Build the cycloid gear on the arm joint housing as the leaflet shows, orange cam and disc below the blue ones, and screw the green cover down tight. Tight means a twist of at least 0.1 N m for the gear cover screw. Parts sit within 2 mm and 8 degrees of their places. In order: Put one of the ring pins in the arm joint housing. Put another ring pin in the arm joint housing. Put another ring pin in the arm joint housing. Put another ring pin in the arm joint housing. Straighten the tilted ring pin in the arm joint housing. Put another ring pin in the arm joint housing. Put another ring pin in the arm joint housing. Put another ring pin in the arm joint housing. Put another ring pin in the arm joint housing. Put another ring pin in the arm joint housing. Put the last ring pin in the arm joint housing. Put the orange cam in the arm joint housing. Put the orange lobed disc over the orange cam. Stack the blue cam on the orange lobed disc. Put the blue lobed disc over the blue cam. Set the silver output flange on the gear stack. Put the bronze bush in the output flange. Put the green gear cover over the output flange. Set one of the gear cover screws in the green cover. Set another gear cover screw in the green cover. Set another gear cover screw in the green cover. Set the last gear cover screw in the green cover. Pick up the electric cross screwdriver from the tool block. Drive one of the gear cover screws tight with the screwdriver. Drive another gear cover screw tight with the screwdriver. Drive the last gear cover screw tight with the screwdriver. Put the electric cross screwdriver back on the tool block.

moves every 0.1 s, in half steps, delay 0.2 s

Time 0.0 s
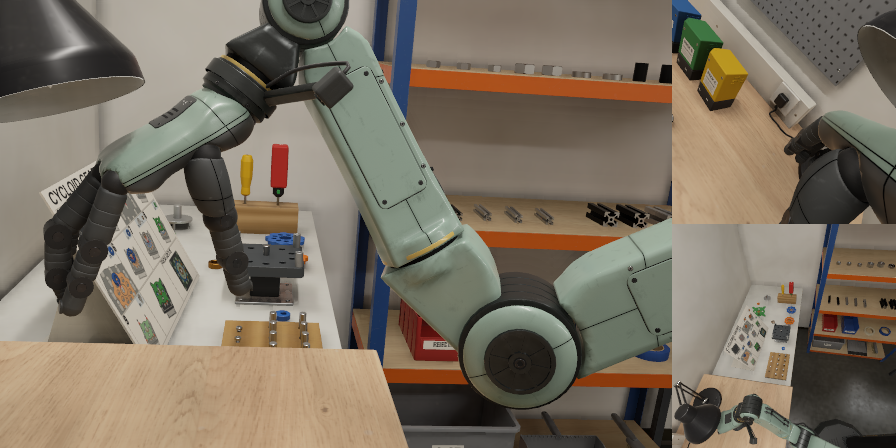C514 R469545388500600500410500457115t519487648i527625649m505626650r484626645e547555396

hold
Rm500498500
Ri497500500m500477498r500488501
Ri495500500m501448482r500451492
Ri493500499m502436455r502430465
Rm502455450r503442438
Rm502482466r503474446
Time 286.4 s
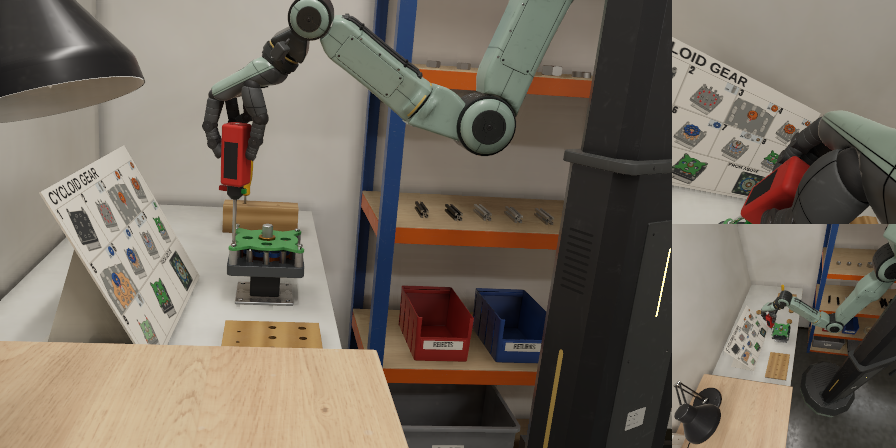C514 R460542551501600501405501532036t520527649i531582650m508582650r487551568e566524552

hold
hold
hold
hold
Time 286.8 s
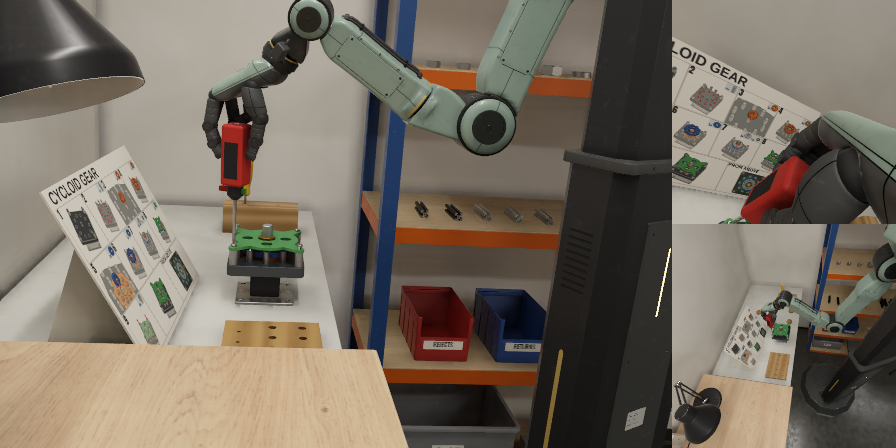C514 R460542551501600501405501532036t520527649i531582650m508582650r487551568e566524552

hold
hold
Rm499484493
hold
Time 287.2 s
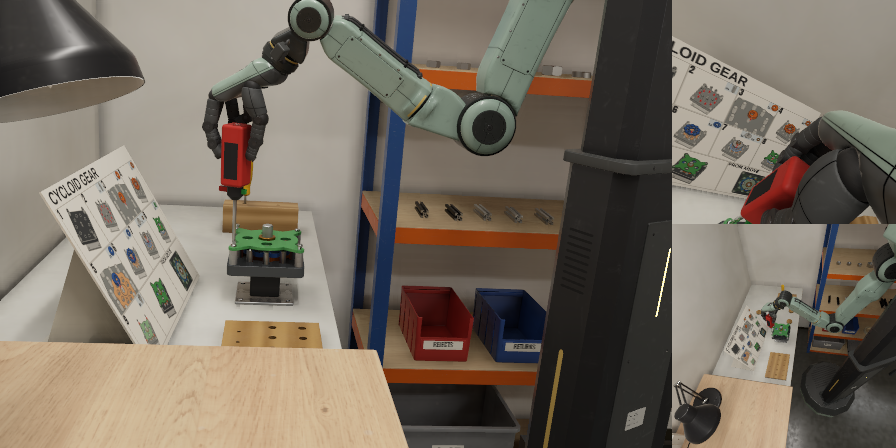C514 R460542551501600501405501532036t520527649i531582650m508582650r487551568e566524552

hold
R500508500500500500500
hold
hold
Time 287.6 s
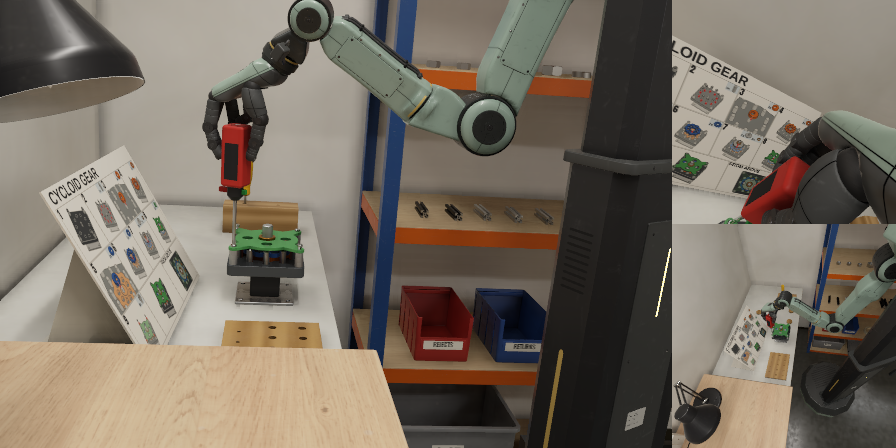C514 R460542551501600501405501531036t519527649i531582650m508582649r487551568e566524552

hold
hold
hold
Rt512533490i498486496m499481493
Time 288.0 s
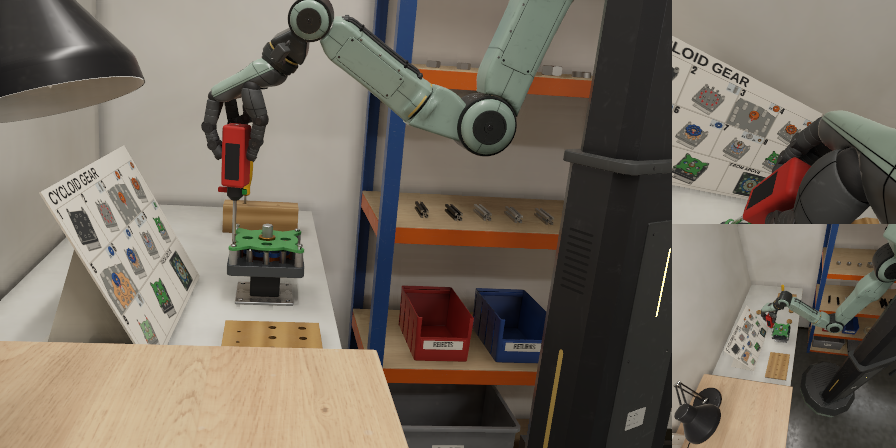C514 R460542550501600500405501531036t514528648i531580650m508584650r487551568e566524552

Rt516534490
Rt519534490m498479492
hold
R502506504500500497500t521530492i498490497m497483494r500501499
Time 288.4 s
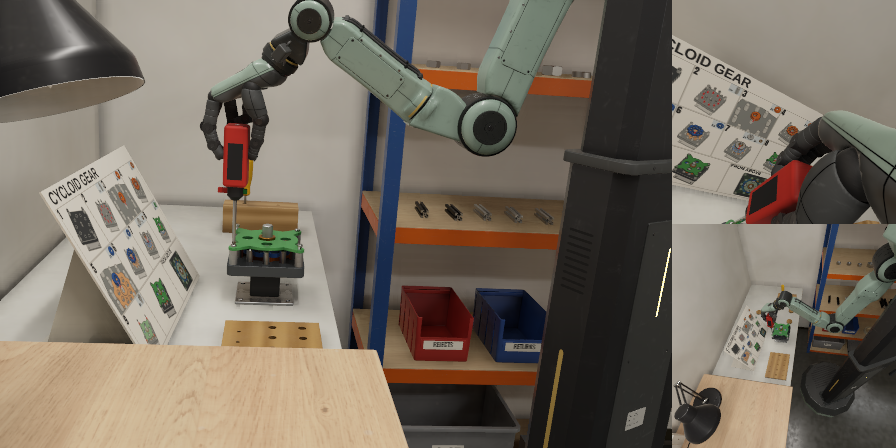C514 R460542550500600501404500529035t509528648i531578649m510585650r487551568e566524552

R502502504501490498500t521523495i498493498m497486496
R502498504500480500500t517516497i498496499m498489497
R503498502500476500500t514512498i498497499m498491497
R502500501500474500500t510509499i499497499m499493498
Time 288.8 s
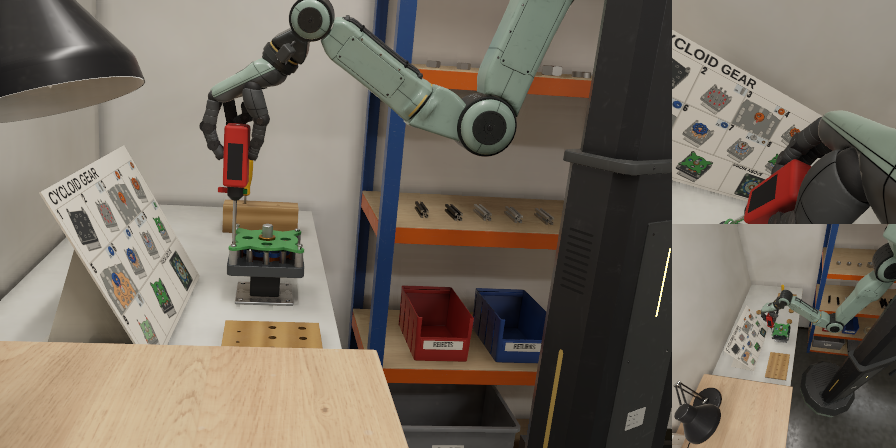C514 R460542551501600501402501521036t513527648i531580650m509585650r487552567e566524552

R500500500500474500500t507507500i499497500m499494499
R500500500500478500500t505506499m500496499r500499501
R500500500500488500500t503506499i500497499r500499503
Rt501505499i500497499m500498499r500498504
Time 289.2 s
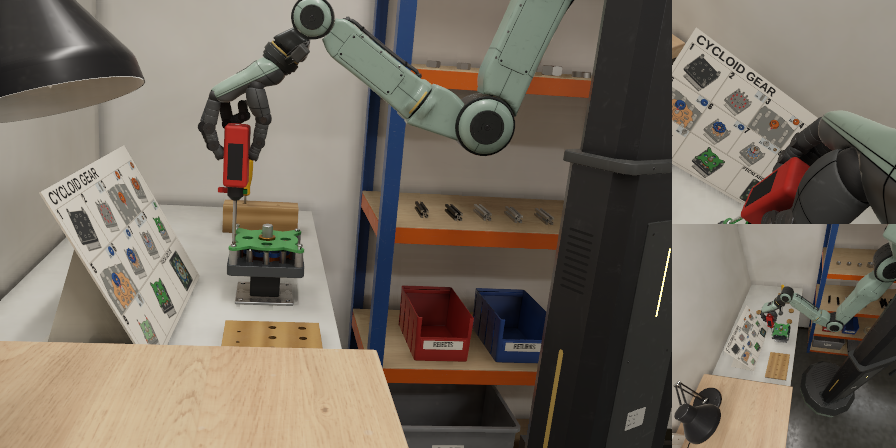C514 R460542551501600501400501500038t520526649i530582650m508583650r487552567e567524554

Rr500499504
Rr500499503
Rt500505500m500498500r500499503
Rt501509498i500495499m500496499r500499503
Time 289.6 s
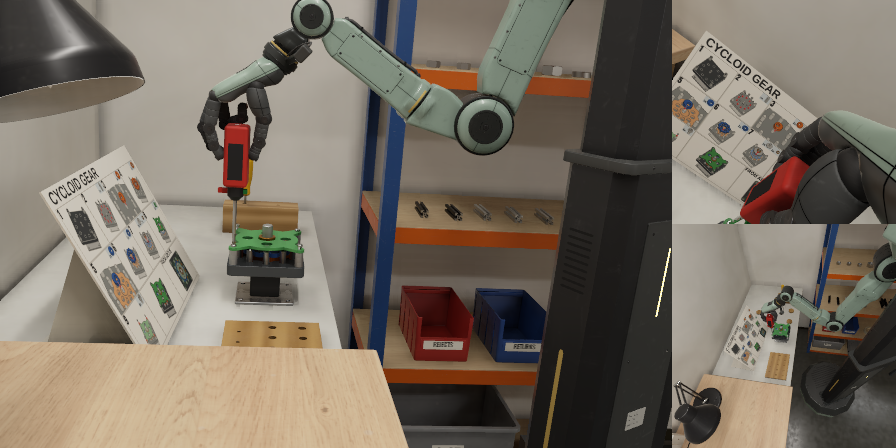C514 R460542551501600501400501497039t520525649i531583650m508583650r487550572e566524555

Rt502520496i499490498m500492498r500500501
R500496500t503531491i498485496m500486495r500501498
R501486498t503535490i498482495m499484494r500500497
R506474499500502500500r500501497
R520466503500506500500r500501497
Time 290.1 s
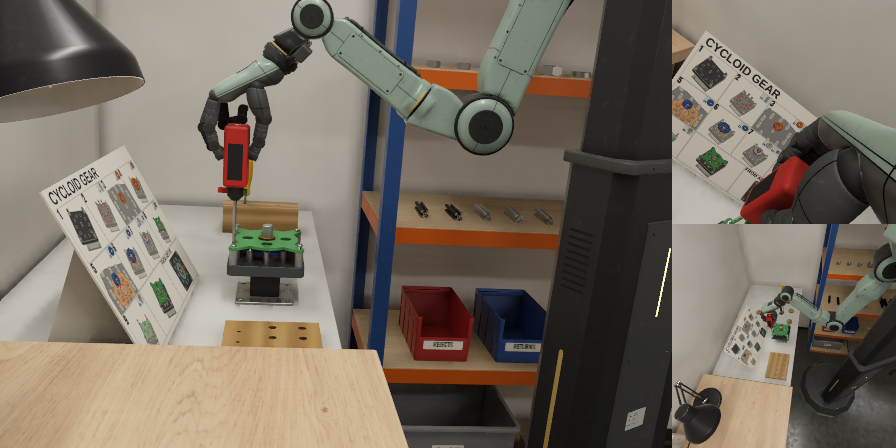C514 R460542551501600501400501497037t520527649i531582650m508583650r487550574e566524555

R542468505500514500500r500501497
R568480508500524500500r500501497
R587494510498532499500
R593504512500536497500
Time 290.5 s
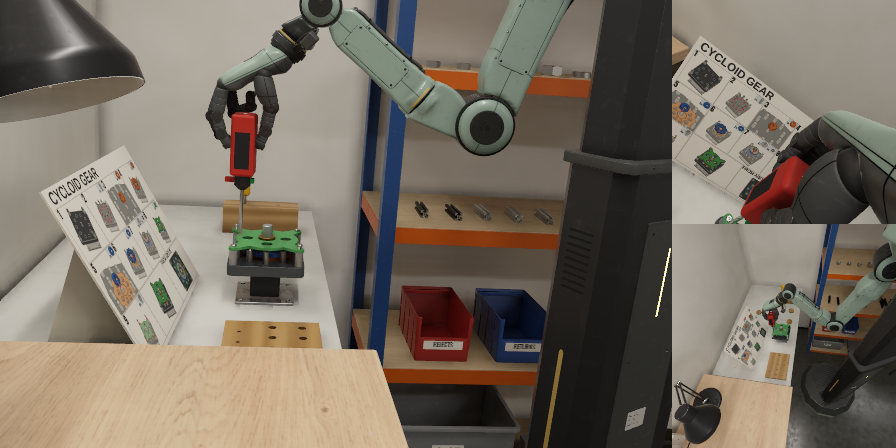C514 R465536551500600501400500502036t520527649i531582650m508582650r487551569e568524554

R585506511501532498500
R568506508501520498500
R546504506501510498500
R522502502
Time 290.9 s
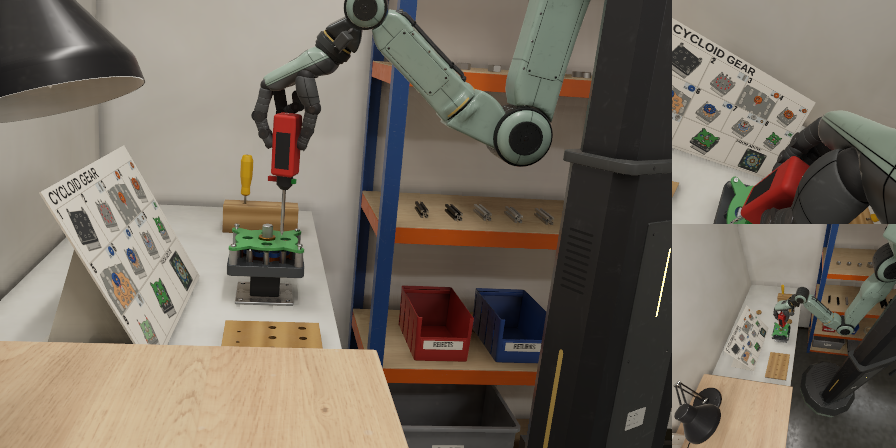C514 R484536554500600500404500527036t520527649i531582650m508582650r487552568e585528554

hold
hold
hold
R502498501
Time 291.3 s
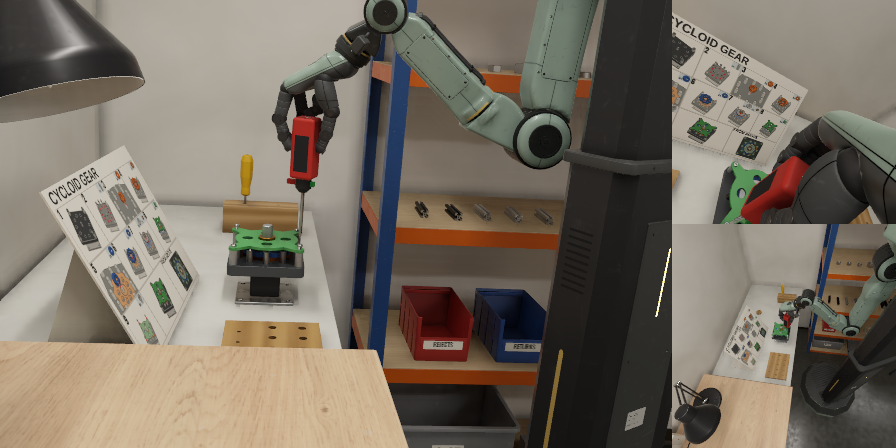C514 R490537554501600501405500531036t520527649i531582650m508582650r487552568e591528554

hold
R502502501498500499500
R500508500
R500510500
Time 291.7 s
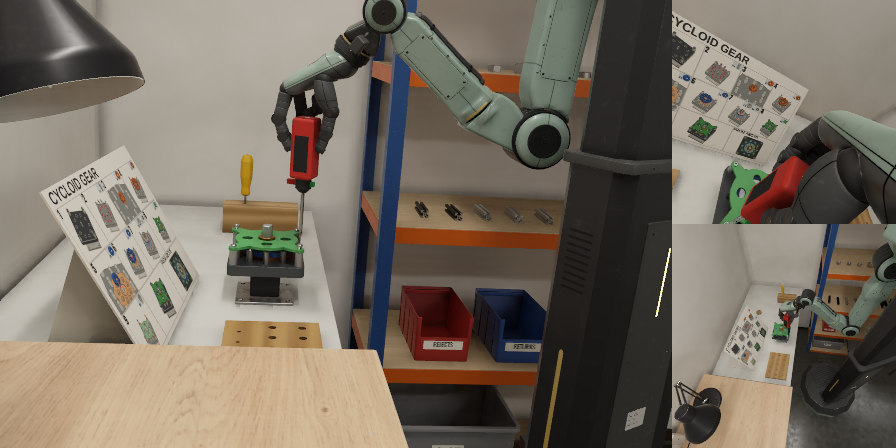C514 R490537554501600501405501531036t520527649i531582650m508582650r487552568e590528554

R501510498
R501508498
R502508501
R502508501
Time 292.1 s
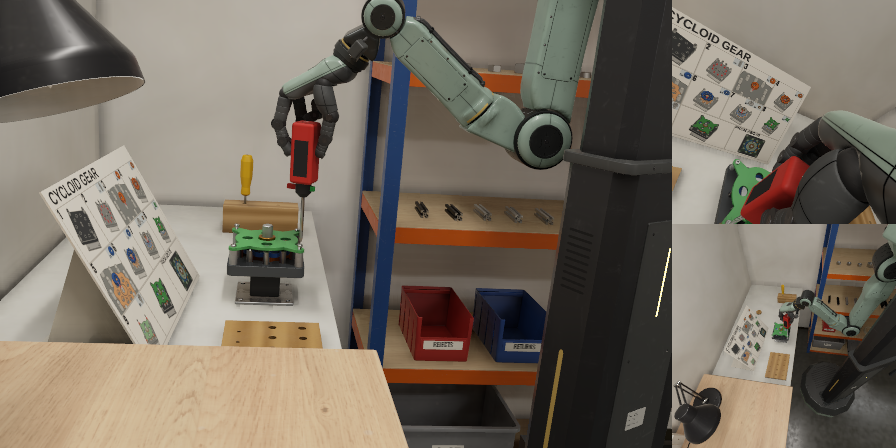C514 R490540554502600500405502531036t520527649i531582650m508582650r487552568e592528554

R500508500
R500510500
R500512500
hold
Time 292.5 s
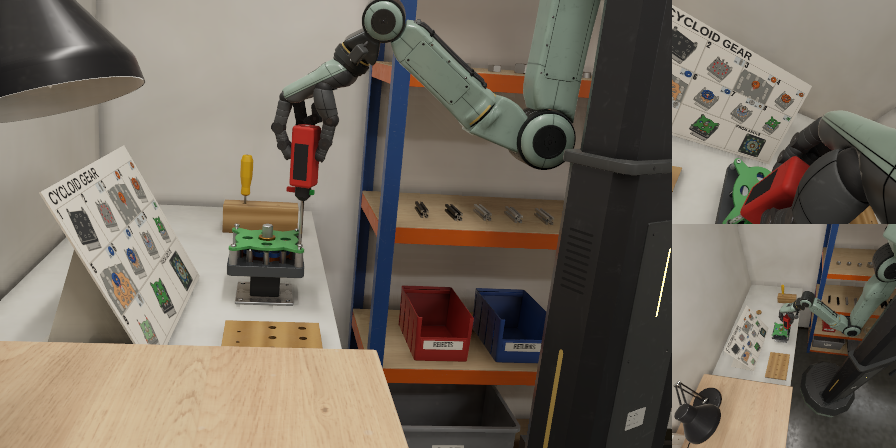C514 R490541554501600500405501531036t520527649i531582650m508582650r487552568e593528554

R503512500
hold
R502514501
hold
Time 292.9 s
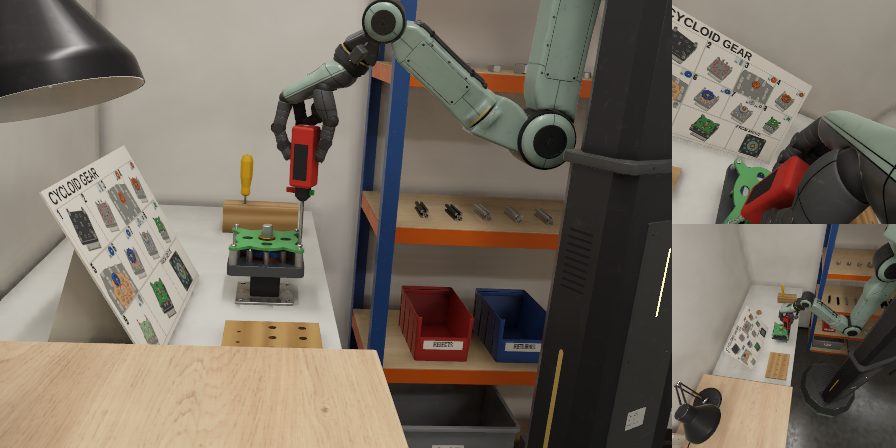C514 R490541554501600500405501531036t520527649i531582650m508582650r487552568e593528554

hold
R500514500
hold
hold
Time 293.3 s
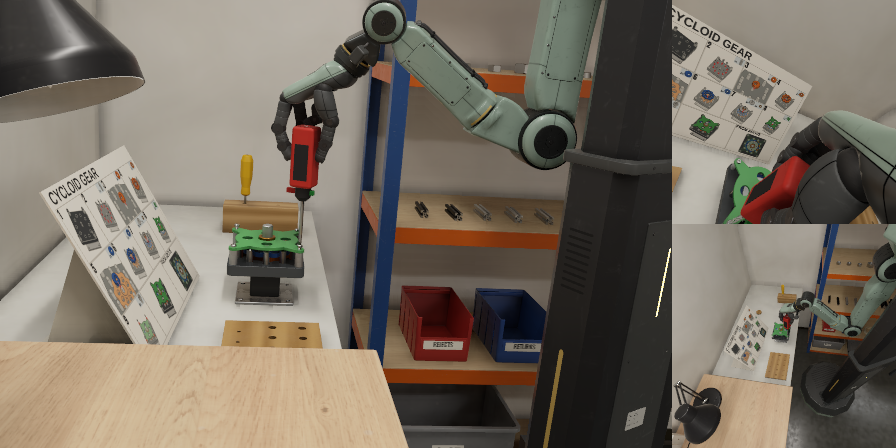C514 R490541554501600500405501531036t520527649i531582650m508582650r487552568e593528554

hold
R502514501
hold
hold
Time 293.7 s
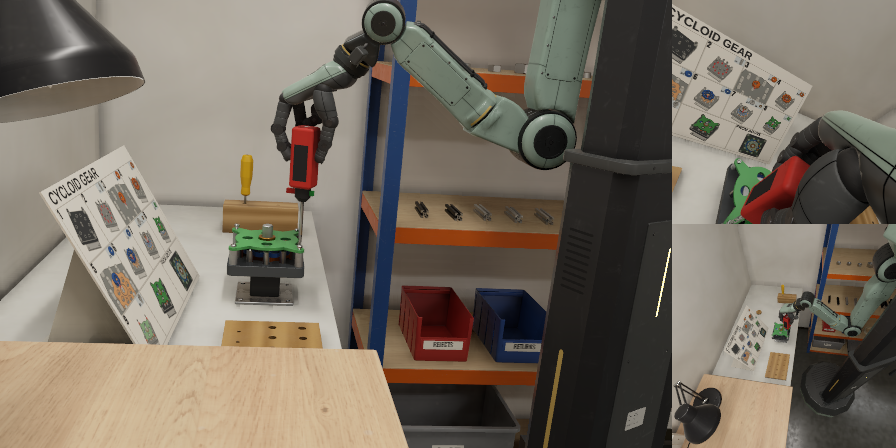C514 R490542554501600500405501531036t520527649i531582650m508582650r487552568e593528554

hold
Rt502534489
hold
hold
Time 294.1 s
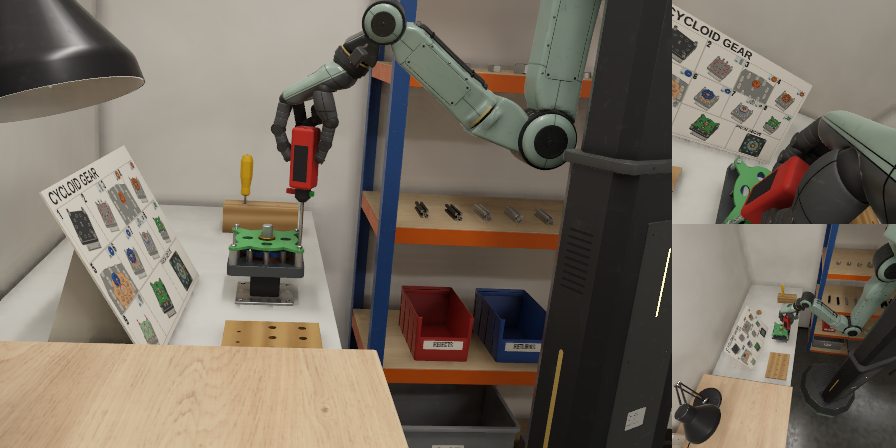C514 R490542554501600500405501531036t520527649i531582650m508582650r487552568e593528554

hold
hold
hold
hold
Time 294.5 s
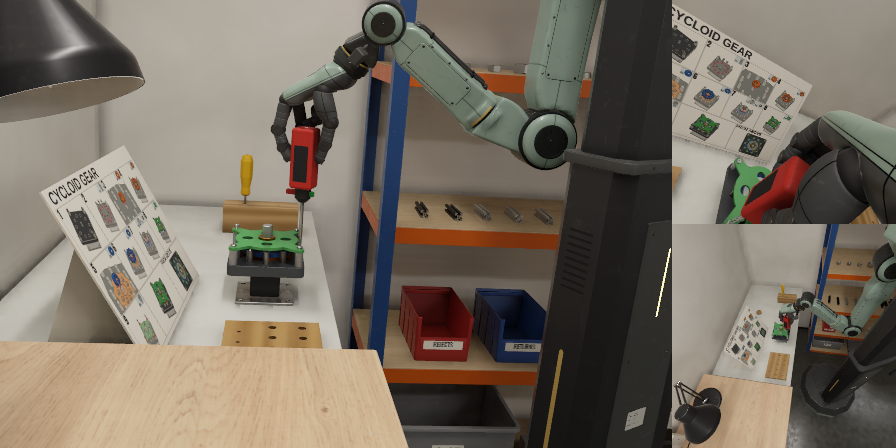C514 R490542554501600500405501531036t520528649i531582650m508582650r487552568e593528554

hold
hold
hold
hold
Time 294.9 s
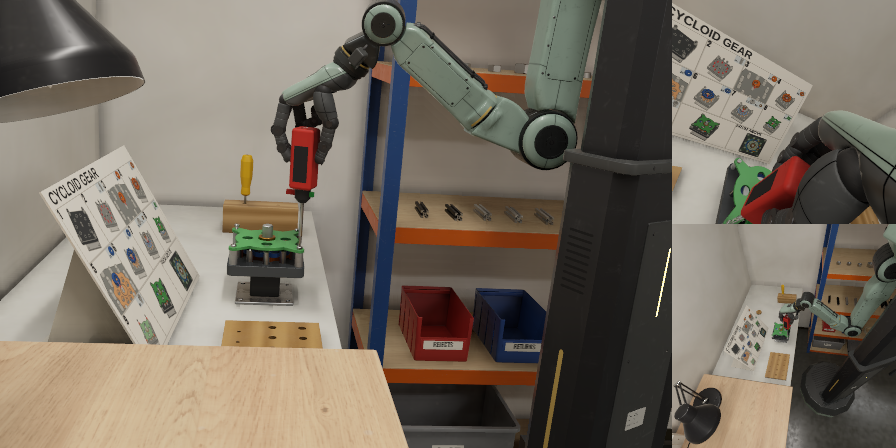C514 R490542554501600500405501531036t520528649i531582650m508582650r487552568e593528554

hold
hold
hold
hold
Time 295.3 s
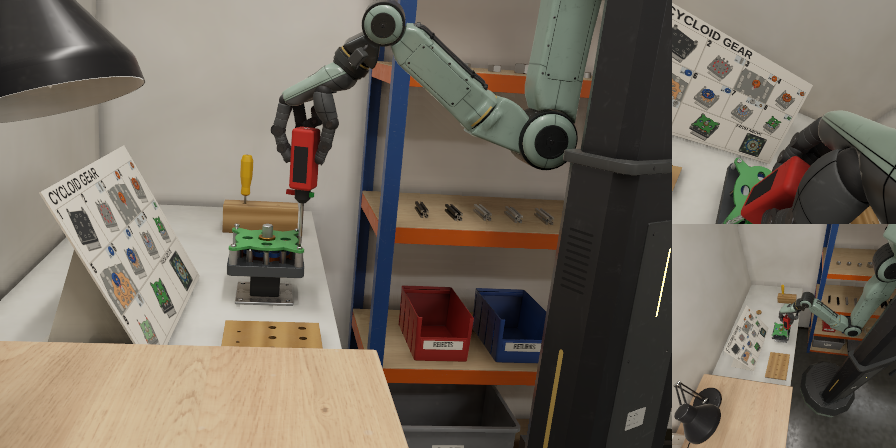C514 R490542554501600500405501531036t520528649i531582650m508582650r487552568e593528554

R501508498
hold
hold
R502508501t507533490m500483494
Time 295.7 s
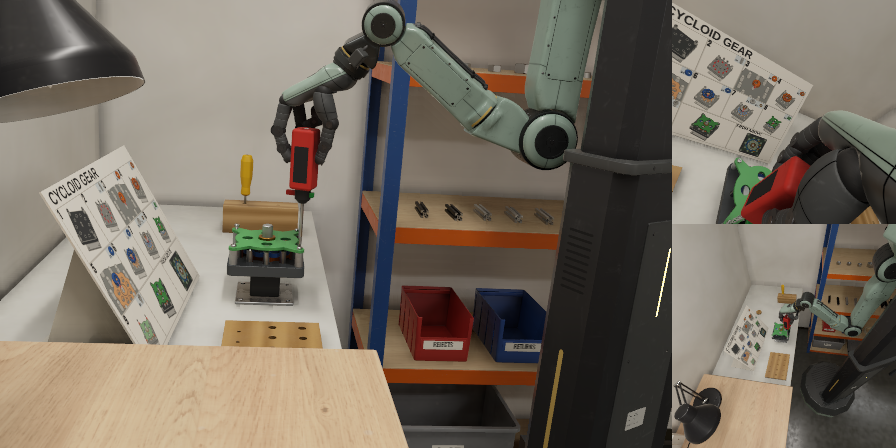C514 R490542554501600500405501531036t518528649i531582650m508583650r487552568e593528554

hold
hold
hold
Rt511534490
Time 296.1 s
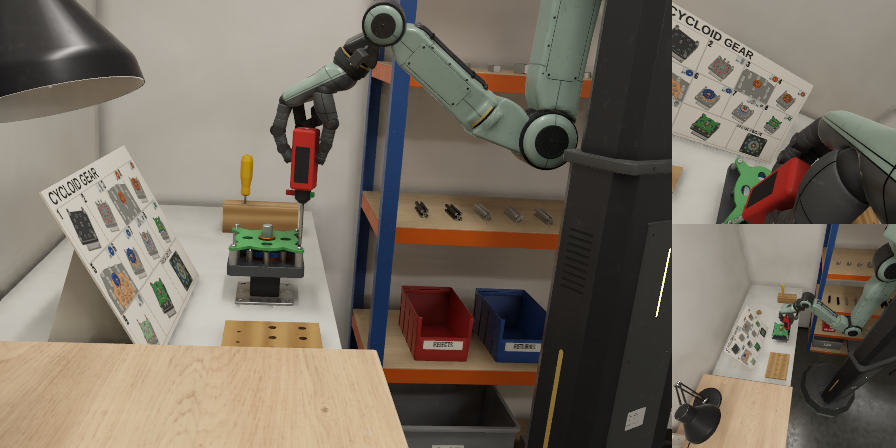C514 R490542554501600500405501531036t516527648i531581650m509584650r487552568e594528554

hold
Rt517535490i497487496m497481493
R502508504498504499500t520535489
hold
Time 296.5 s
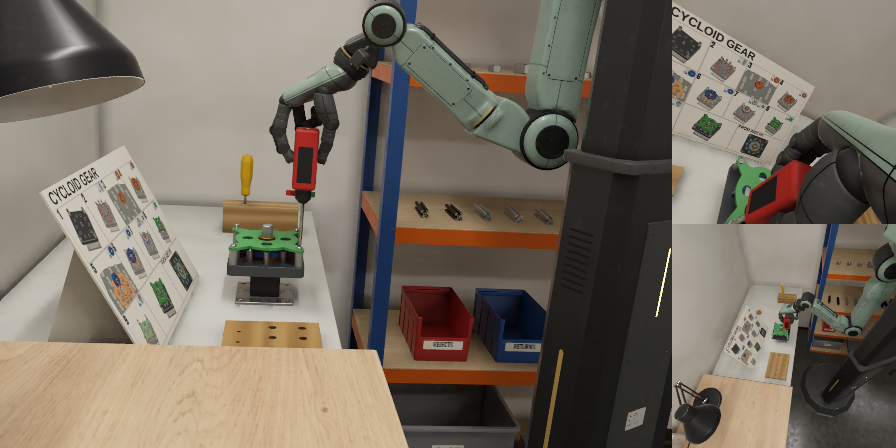C514 R490542554501600500404501529035t510527648i532578649m510585650r487552568e594528554

Rt522535489
Rt522534490m498482494
R500504503501496498500t522527494i498491498m498486496
R500500503501484498500t518519497i498495499m498489497
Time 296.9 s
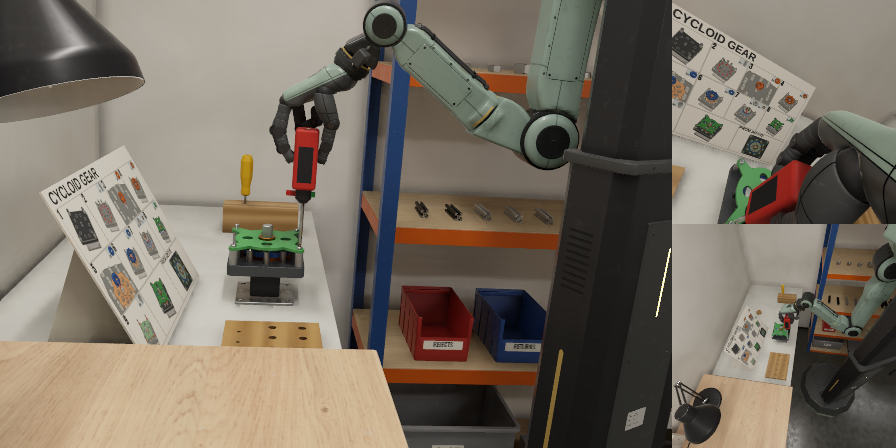C514 R490542554500600499404501529035t510527648i531578649m509585650r487552568e594528554

R502498501500478497500t514514498i498497499m498491498
R500500500498476499500t511511498i499497499m498493498
R500500500500474500500t508509499i499497500m499494499
R500500500500474500500t506508499i500498500m500496499
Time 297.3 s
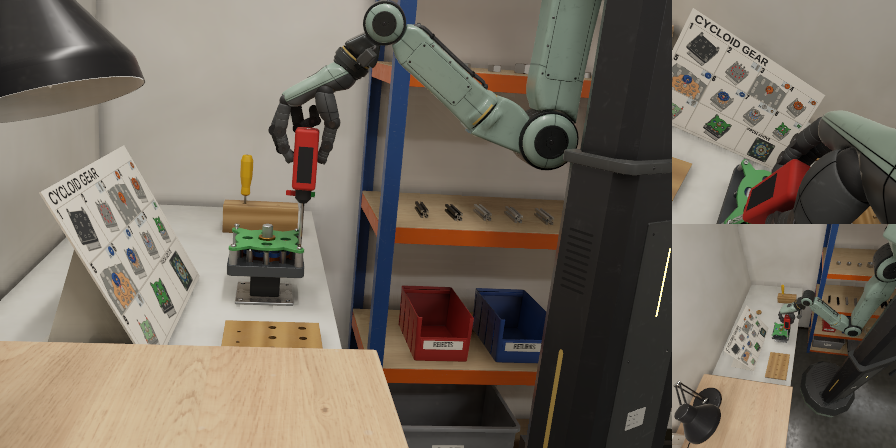C514 R490542554501600500401501516037t515526649i531581650m509584650r487552568e594528554

R500500500500484500500t504506499r500499502
Rt502506499m500498499r500499503
R501500498500500500500t500505499r500499504
Rr500499503
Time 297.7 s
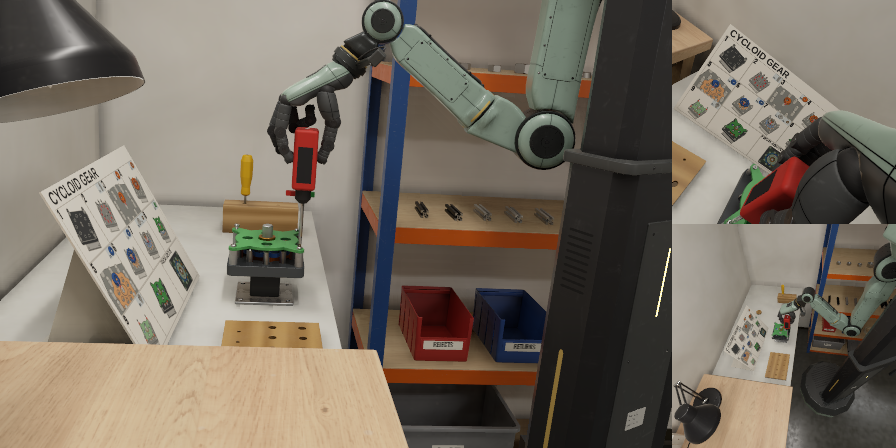C514 R490542554501600500400501497038t521525649i531583651m508583650r487551568e593528554

Rt500506499r500499503
Rt501516497i499492498m500494498
Rt502527493i498487496m499488496r499500500
R500492500t503536490i498482495m499484495r500501497
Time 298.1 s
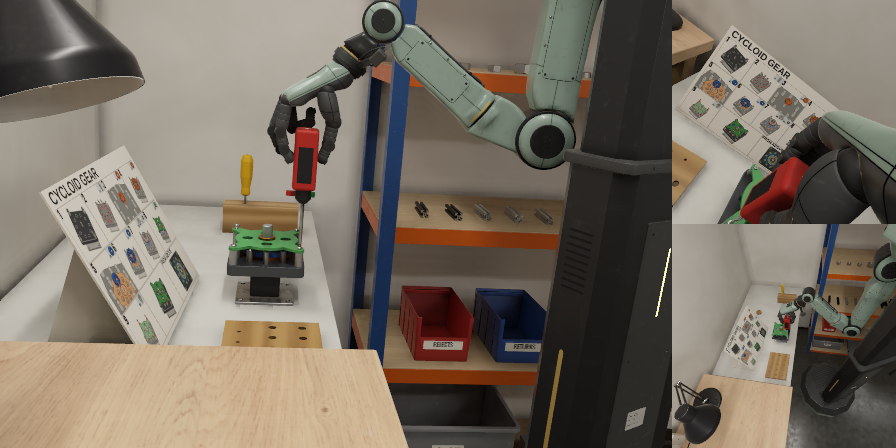C514 R490542554501600500400501497039t521525649i531582650m508583650r487550573e594528554

R499480502
R495464503t503535489r500501497
R491456508500504500500t503534489m500484494r500501497
R471458523500510497500
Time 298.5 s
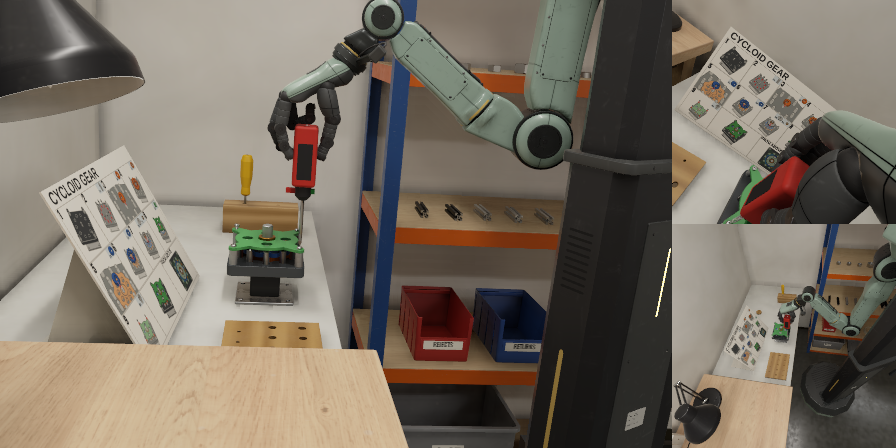C514 R490540554501600500400501497036t520527649i531582650m508582650r487550570e593528554

R451462540500516497500
R435472553500520500500
R429484558500522500500
R427492560502522501500
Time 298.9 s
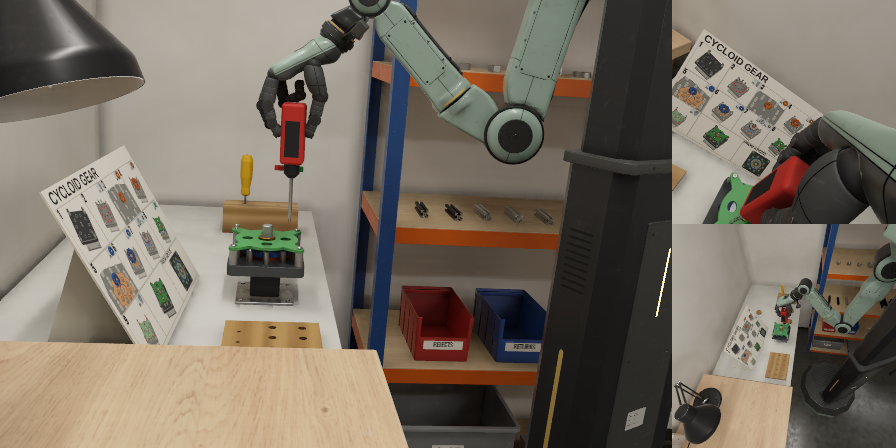C514 R482531561502600500400502506036t520527649i531582650m509582650r486551568e580527556

R427498560502522501500
R433510557502522501500
R436522552502520501500
R455528538502514501500
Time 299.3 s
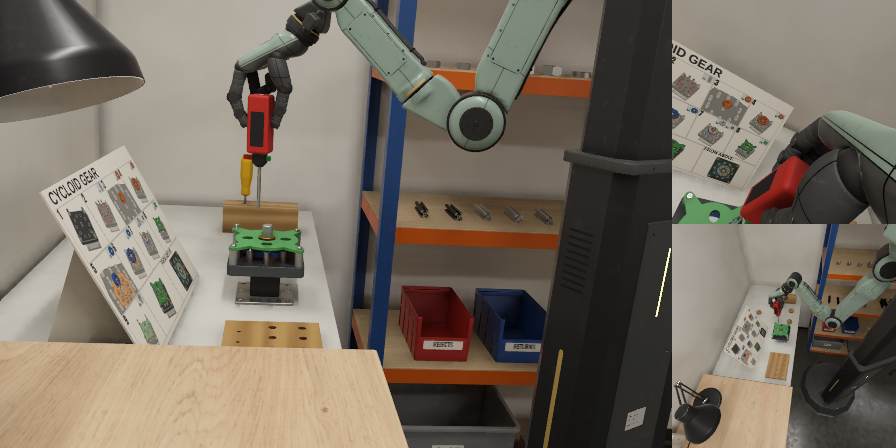C514 R466530574502600499403502523036t520528649i531582650m509583650r486551568e565523560

R477530520
R492520507
R500508500
hold
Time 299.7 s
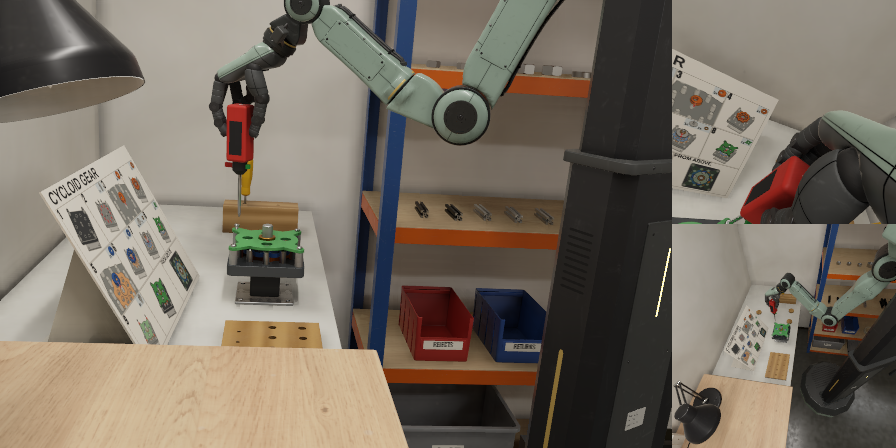C514 R457537581503600499405503531036t520528649i531582650m509583650r486551568e559521562

hold
hold
hold
hold
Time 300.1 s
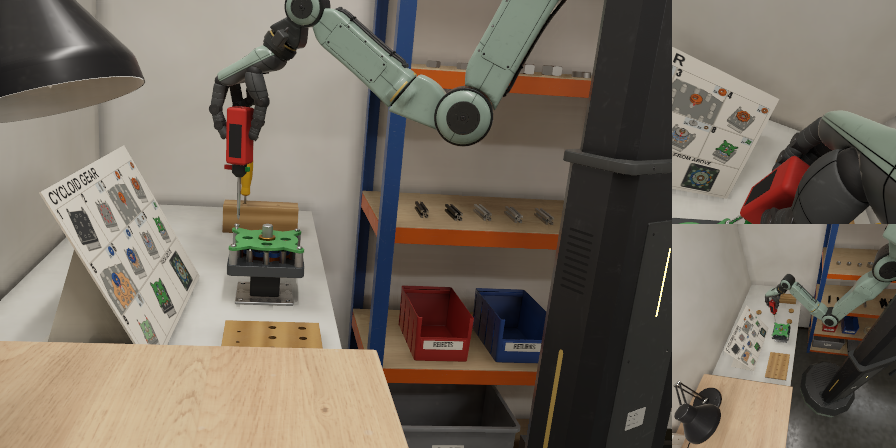C514 R457538581502600500405502531036t520528649i531582650m509583650r486551568e560522562

R501496498
hold
hold
R500502500502500501500
R500508500
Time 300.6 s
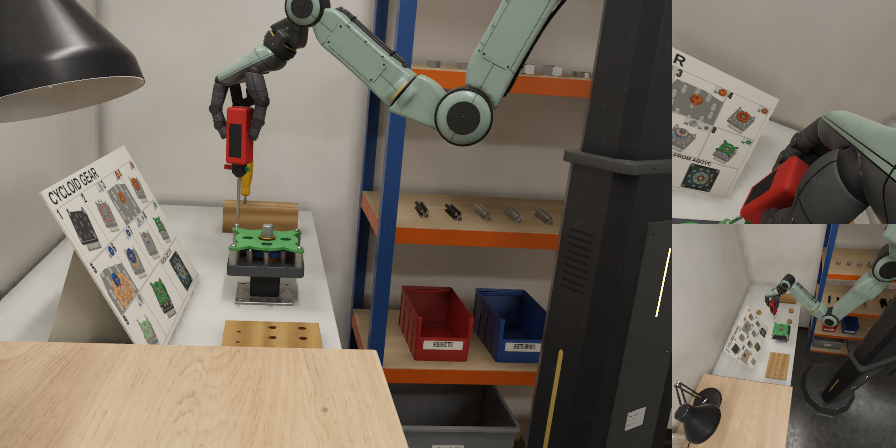C514 R457537581502600500405502531036t520528649i531582650m509583650r486551568e560522561

R501510498502500501500
R500508500
R502508501
R502508501
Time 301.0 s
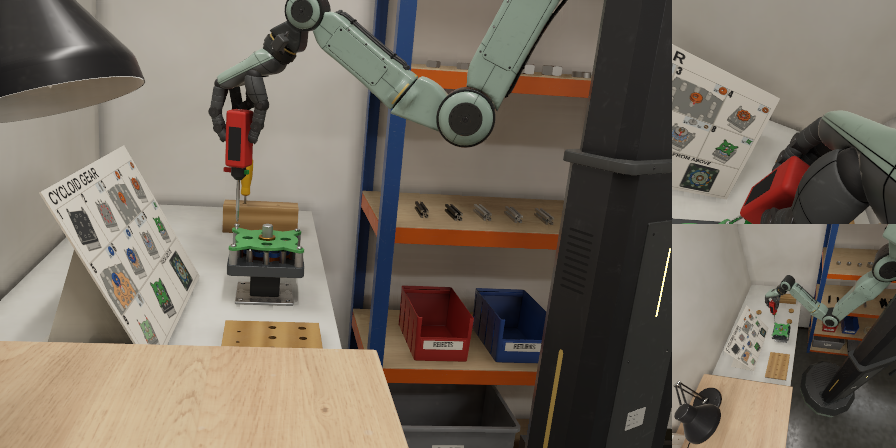C514 R457539581501600501405501531036t520528649i531582650m509583650r486551568e561522561

R501508498
R501510498
R502512501
R502514501
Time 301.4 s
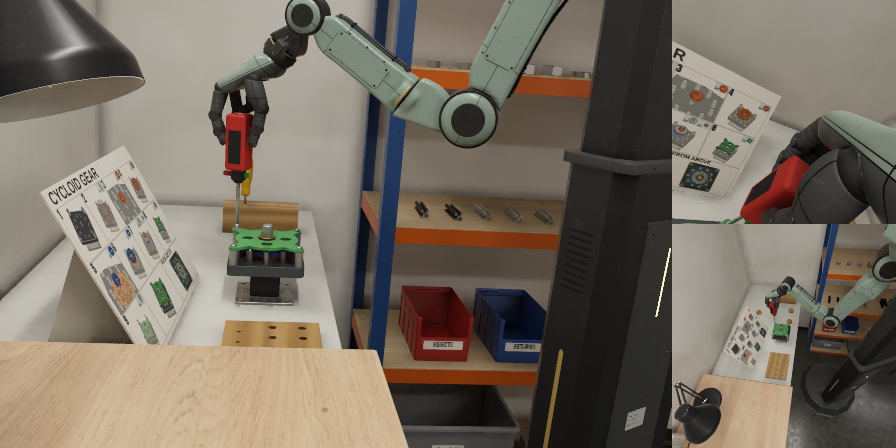C514 R457541581501600501405500531036t520528649i531582650m509583650r486551568e562522561

hold
R500514500
R500516500
hold
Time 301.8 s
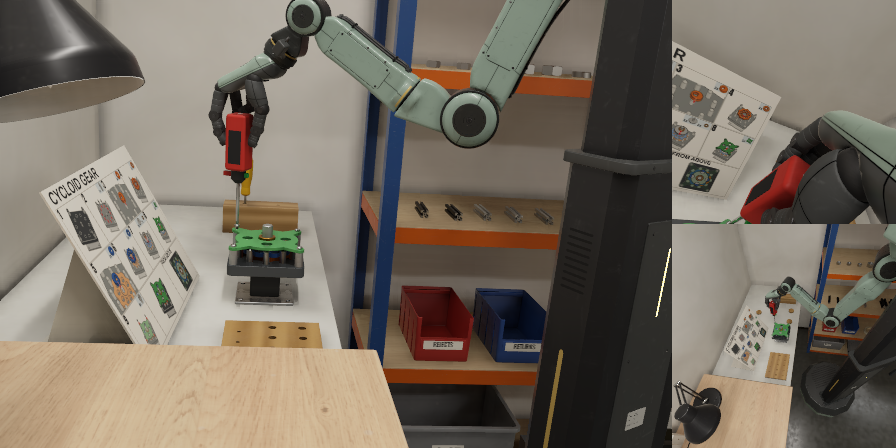C514 R457541581500600501405500531036t520528649i531582650m509583650r486551568e562522561

hold
hold
R503516500
R503516500
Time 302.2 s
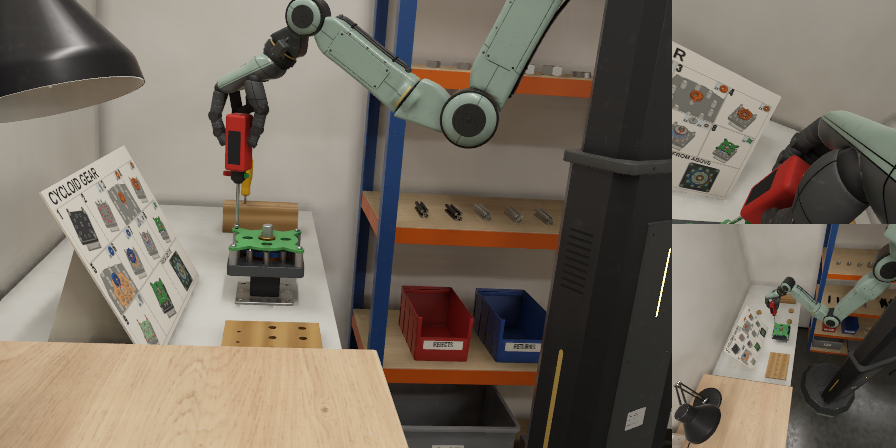C514 R457541581500600501405500531036t520528649i531582650m509583650r486551568e562522561

hold
hold
R500516500t504533490
hold
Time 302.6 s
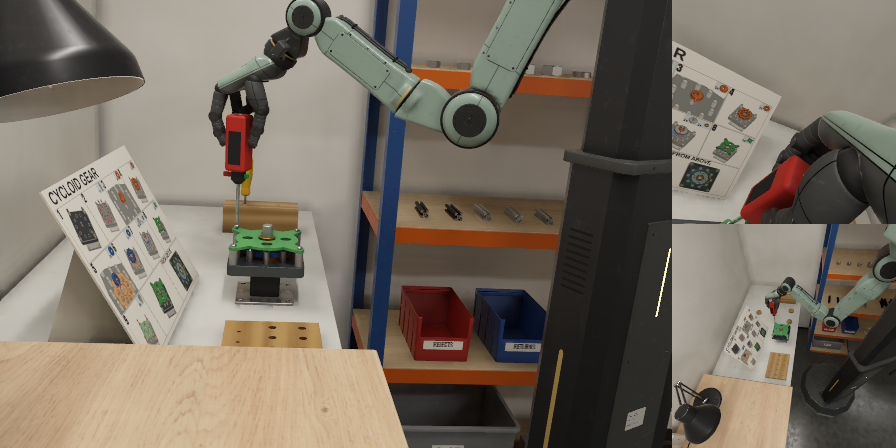C514 R457541581500600501405500531036t520528649i531582650m509583650r486551568e562522561

hold
hold
hold
hold
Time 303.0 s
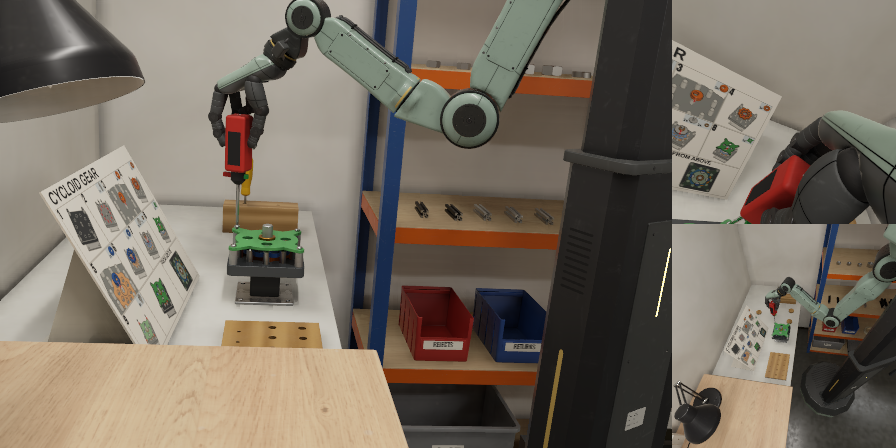C514 R457541581500600501405500531036t521528649i531582650m509582650r486551568e562522561

hold
hold
hold
hold
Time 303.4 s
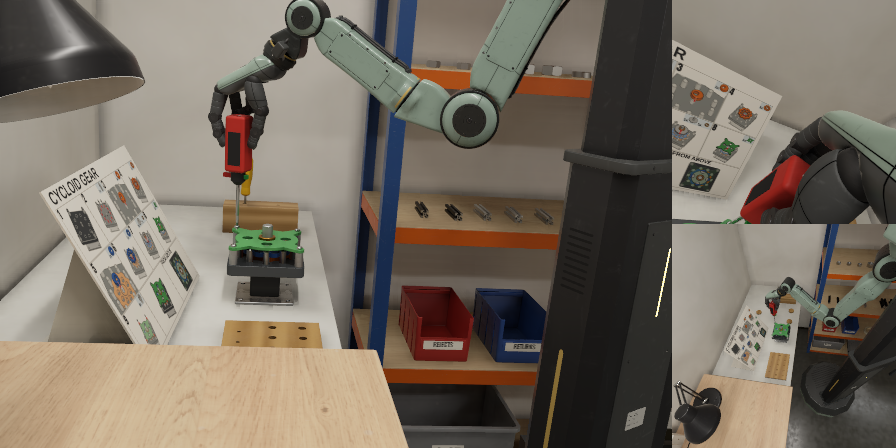C514 R457542581500600501405500531036t521528649i531582650m509582650r486551568e562522561

hold
hold
hold
hold
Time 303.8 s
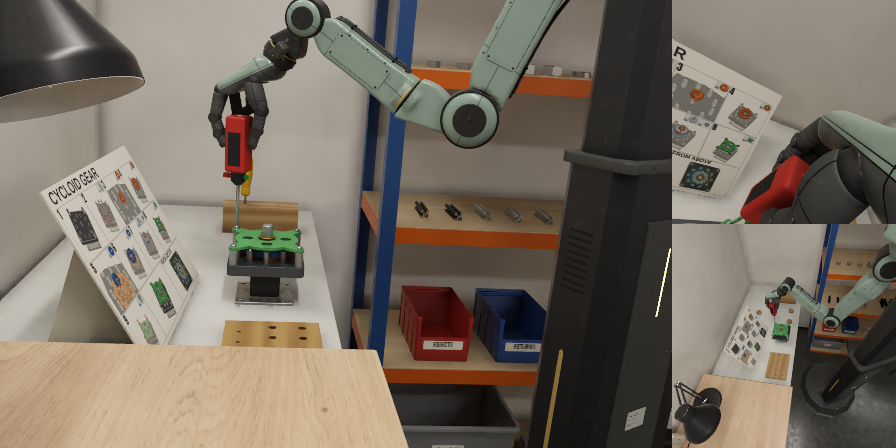C514 R457542581500600501405500531036t521528649i531582650m509582650r486551568e562522561

hold
hold
hold
hold
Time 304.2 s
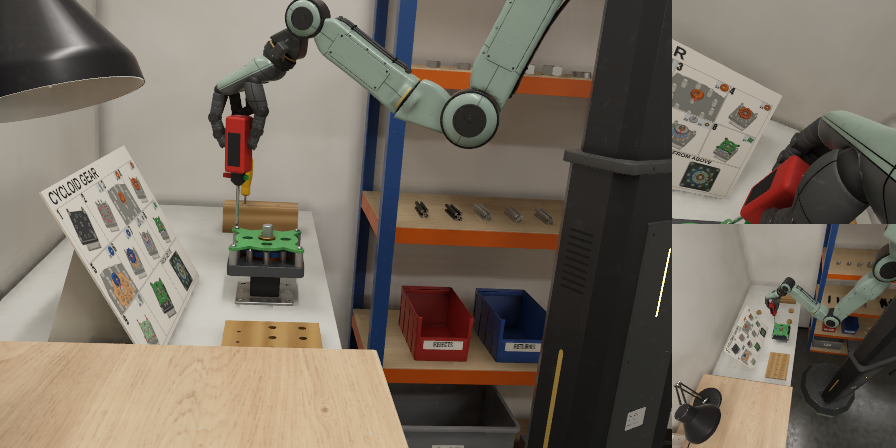C514 R457542581501600501405500531036t521528649i531582650m509582650r486551568e562522561

hold
hold
hold
hold
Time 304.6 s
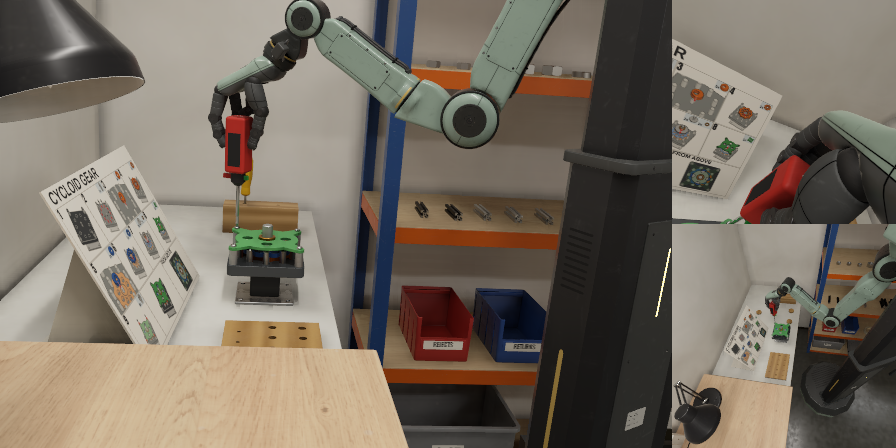C514 R457542581501600501405500531036t521528649i531582650m509582650r486551568e562523561

hold
R502510501
hold
hold
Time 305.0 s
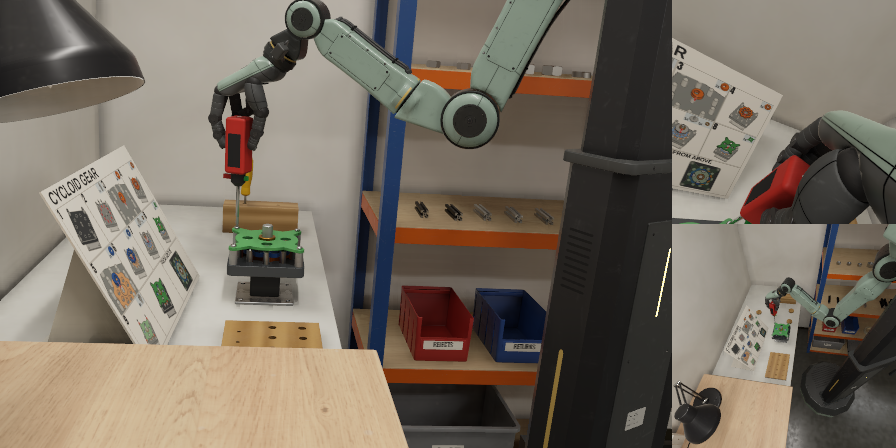C514 R457542581501600501405500531036t521528649i531582650m509582650r486551568e563523561

hold
hold
hold
Rt507533490m498482493
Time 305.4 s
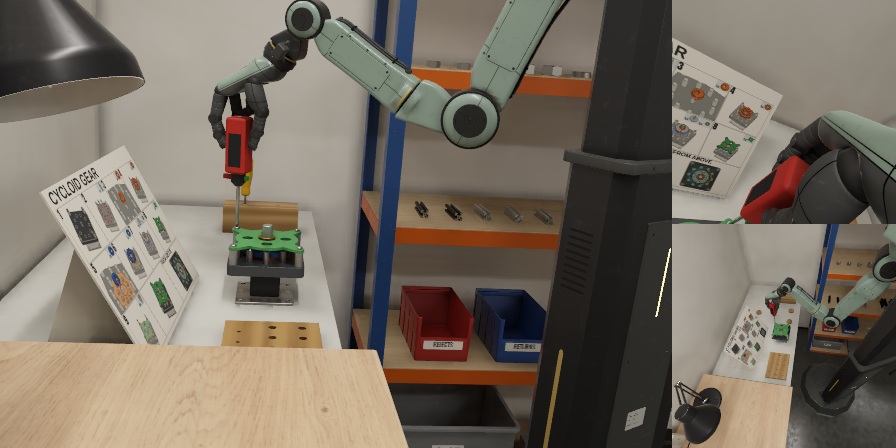C514 R457542581501600501405500531036t520528649i531582650m509583650r486551568e563523561

R502508501
Rt513533490
Rt516534490i497486495
Rt519534490m498480492
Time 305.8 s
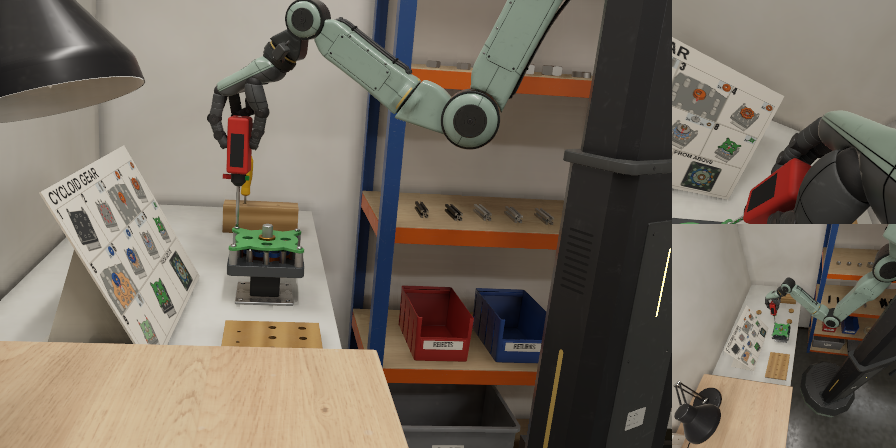C514 R457542581500600501404500529035t512528648i531579650m509585650r486551568e563523561

Rt520532491i498488496m498482493
R503502502500494500500t520524495i498492498m498486496r500501499
R503498502500484500500t517517497i498495499m498489497
R500498503500480497500t514513498i498496499m498491498
